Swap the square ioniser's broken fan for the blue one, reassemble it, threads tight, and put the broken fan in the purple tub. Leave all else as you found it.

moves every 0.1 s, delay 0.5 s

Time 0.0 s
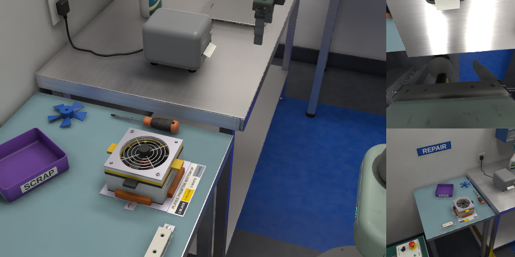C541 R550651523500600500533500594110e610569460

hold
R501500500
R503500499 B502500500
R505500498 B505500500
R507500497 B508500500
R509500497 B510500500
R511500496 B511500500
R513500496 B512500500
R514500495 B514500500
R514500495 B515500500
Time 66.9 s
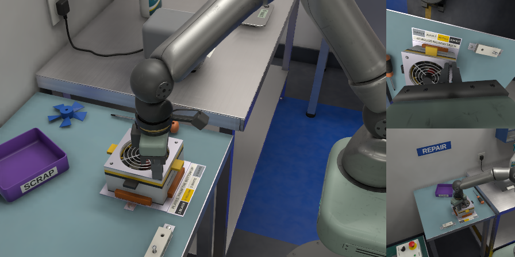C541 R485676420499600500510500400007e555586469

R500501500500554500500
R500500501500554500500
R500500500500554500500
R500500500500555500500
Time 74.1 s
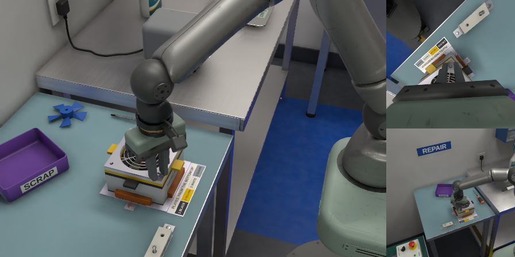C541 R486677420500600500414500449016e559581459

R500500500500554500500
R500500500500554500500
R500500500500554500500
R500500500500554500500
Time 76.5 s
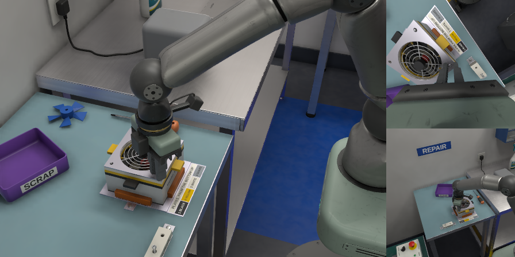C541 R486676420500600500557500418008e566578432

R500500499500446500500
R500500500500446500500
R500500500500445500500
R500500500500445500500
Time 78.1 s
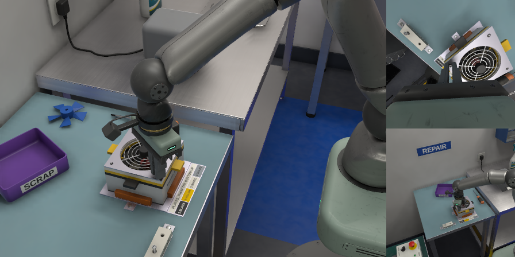C541 R486676420500600500428500569007e561579451

R501500499500445499500
R501500499499446500500
R501500499499446499500
R501500499500445499500
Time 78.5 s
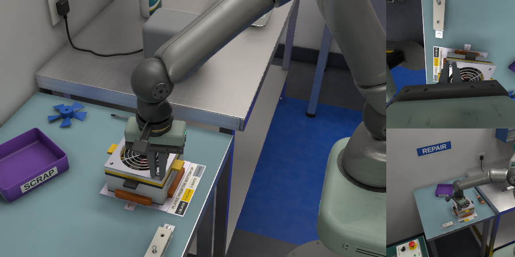C541 R486676420500600501400500492007e560580457

R501500499500445500500
R501500499500449500500
R501500499500469499500
R501500499500490499500
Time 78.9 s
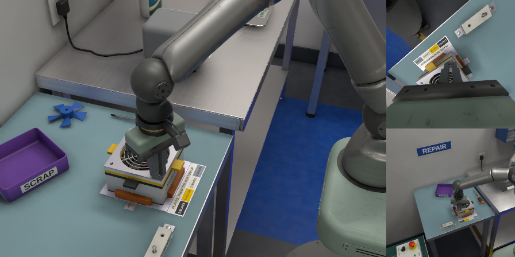C541 R486676420500600500438500421007e557583464

hold
R501500499499500500500
hold
hold
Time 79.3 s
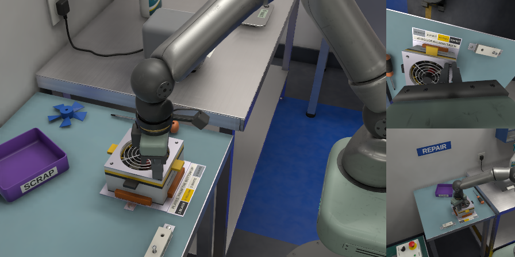C541 R486676420499600501505501400007e555585469

R501500499500524499510
R501500499500547499509
R500500500500554500500
R500500501500554500500
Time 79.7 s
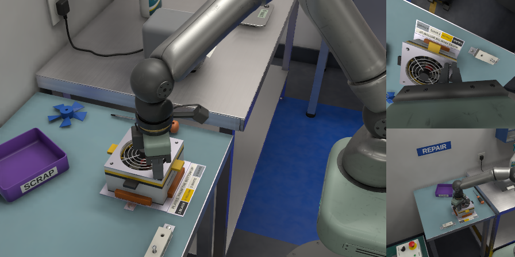C541 R486676420499600500514500401007e555586470

R500500500500554500500
R500500500500554500500
R500500501500555500500
R500500500500555500500
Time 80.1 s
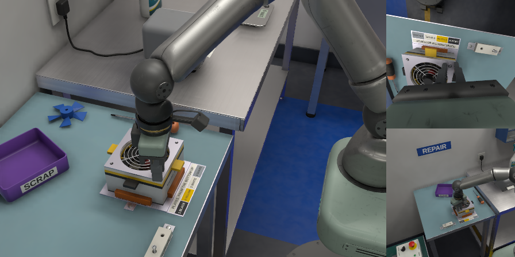C541 R486676420500600500480500402016e556584466

R500500500500554500500
R500500500500554500500
R500500500501554500500
R500500500501554500500
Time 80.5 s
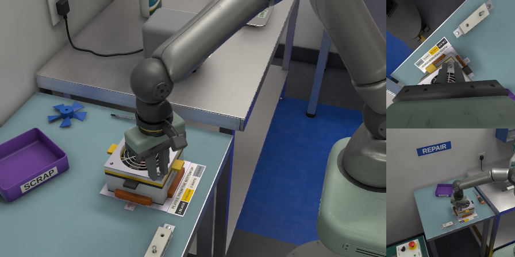C541 R486676420500600500414500449016e559581459

R500500500500554500500
R500500500500554500500
R500500500500554500500
R500500500500554500500
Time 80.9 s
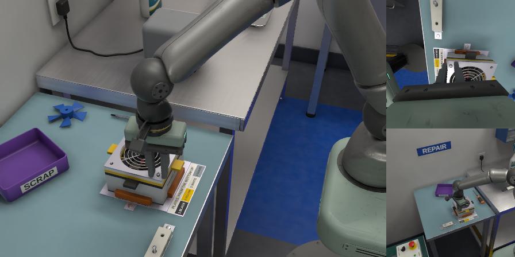C541 R486676420500600500408500539016e561579452

R500500500500554500500
R500500500500554500500
R500500500500555500500
R500500500500555500500
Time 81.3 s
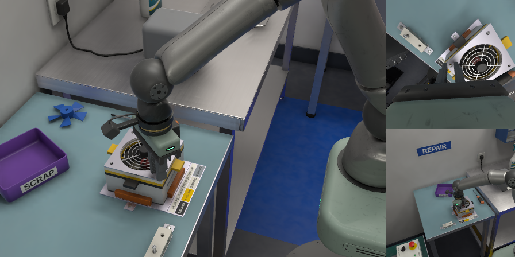C541 R486676420500600500467500594016e563578447

R500500500500554500500
R500500500500554500500
R500500500500554500500
R500500500500554500500
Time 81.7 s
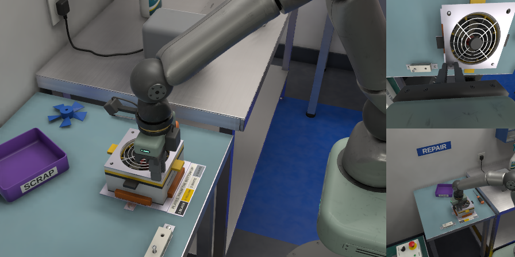C541 R486676420500600500547500588016e564578442

R500500500501555500500
R500500500501555500500
R500500500500554500500
R500500500500550500500
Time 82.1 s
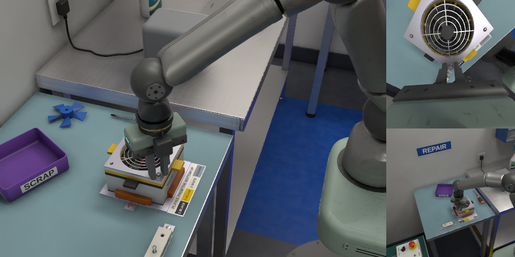C541 R486676420500600500594500534016e565577439

R500500500500532500500
R500500500500509501484
R500500501500480501500
R500500499500456500500
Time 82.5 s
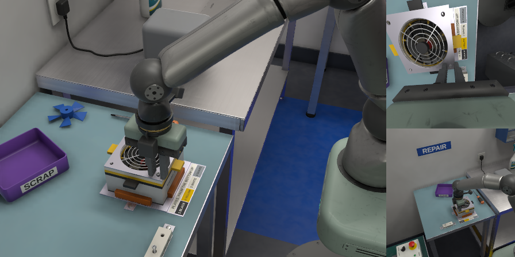C541 R486676420500600500589500453016e566578434

R500500499500446500500
R500500499500445500500
R500500499500446500500
R500500499500445500500
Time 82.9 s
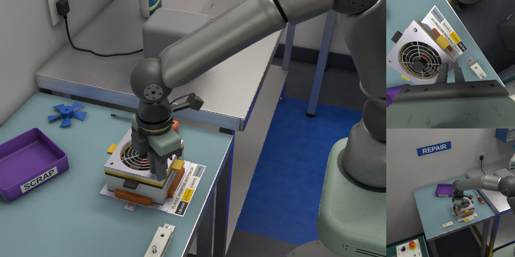C541 R486676420500600500557500418008e566578432

R500500499500445500500
R500500499500446500500
R500500499500446500500
R500500499500445500500e496501514
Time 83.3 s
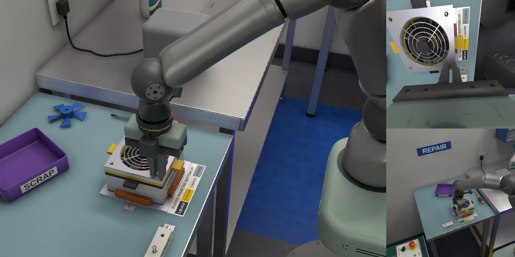C541 R486676420500600500599500488007e565577437

R500500499500445500500
R500500499500445500500
R500500499500445500500
R500500499500445500500
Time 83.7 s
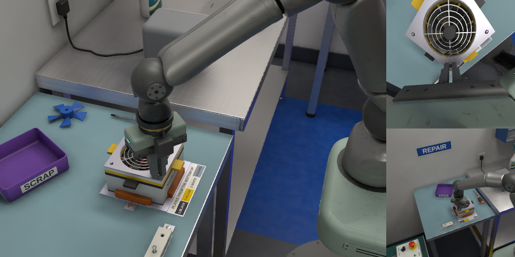C541 R486676420500600500576500565007e564577441

R500500499500446500500
R500500499500446500500
R500500499500446500500
R500500499500446500500
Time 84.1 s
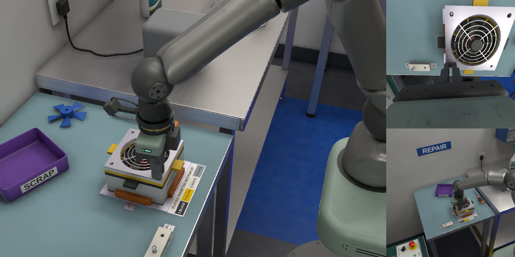C541 R486676420500600500502500600007e563578447

R500500499500445500500
R500500499500445500500
R500500499500446500500
R500500499500446500500
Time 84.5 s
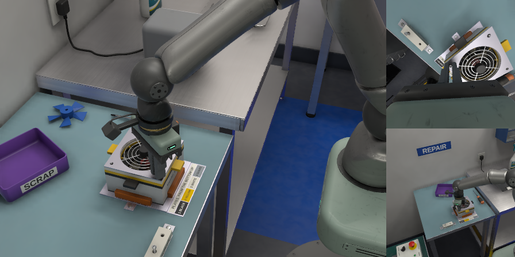C541 R486676420500600500435500576007e562578450

R500500499500445500500
R500500499500445500500
R500500499500446500500
R500500499499445500500
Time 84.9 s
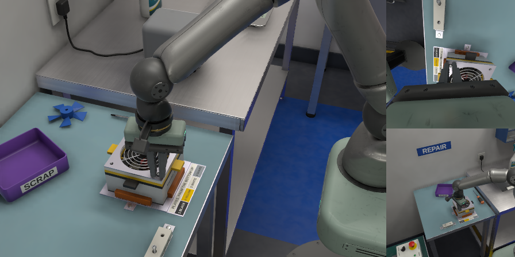C541 R486676420500600500400500493007e560580457

R500500499499445500500
R500500499500450500500
R500500499500469500500
R500500499499489500500
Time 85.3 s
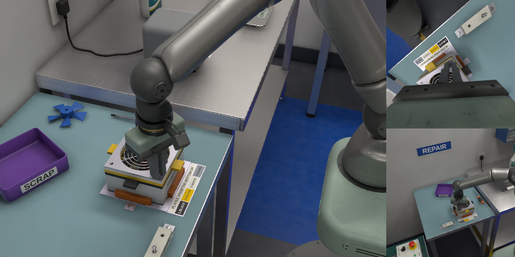C541 R486676420500600501431500428007e558582461

hold
hold
R500500499500524500510
R500500499500547500509
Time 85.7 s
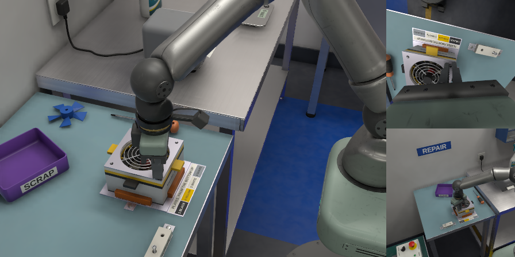C541 R486676420500600500510500400007e555585469

R500500499500554500500
R500500501499555500500
R500500500500554500500
R501500500500554500500
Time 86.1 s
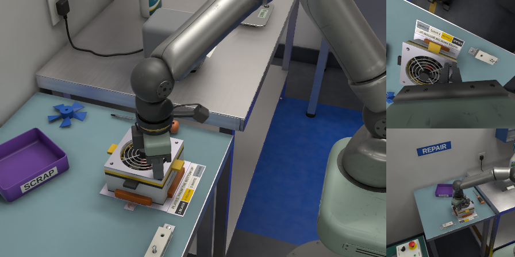C541 R486676420500600500510500400007e556585467

R500500500500554500500
R500500501500554500500
R500500500500554500500
R500500500500555500500
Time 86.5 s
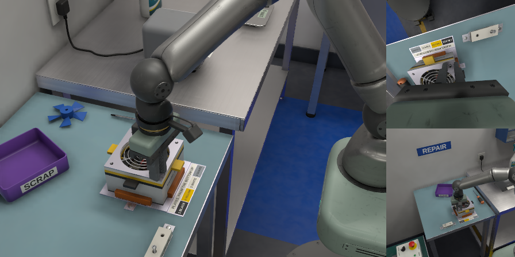C541 R486676420500600500442500419016e558582462

R500500500500555500500
R500500500500554500500
R500500500500554500500
R500500500500554500500
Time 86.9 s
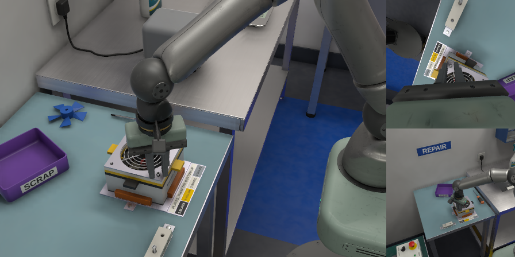C541 R486676420500600500401500488016e560580456

R500500500500554500500
R500500500500554500500
R500500500500554500500
R500500500500555500500
